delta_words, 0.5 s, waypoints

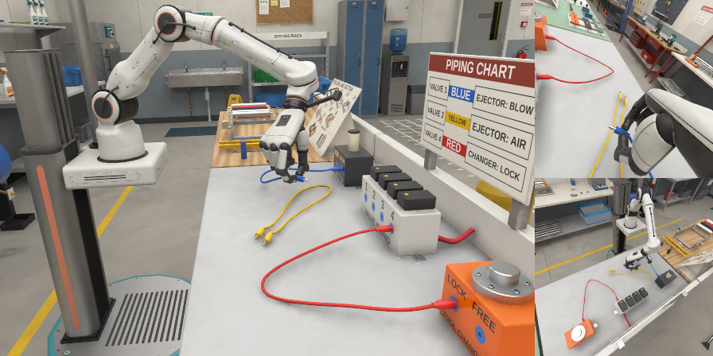R 67 372 1003, 16 99 -5, -62 6 -78, 0, tips 25 52 154, 26 80 156, 9 64 89, -14 60 79, -31 59 72. Base. Camera 460, -1 34 94, 100 3 0

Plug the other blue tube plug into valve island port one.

R right 50 down 17 near 39 ccw 24 tipright 1 open 1t504524487i505477486m500500500r500500500l501500500 B500500500
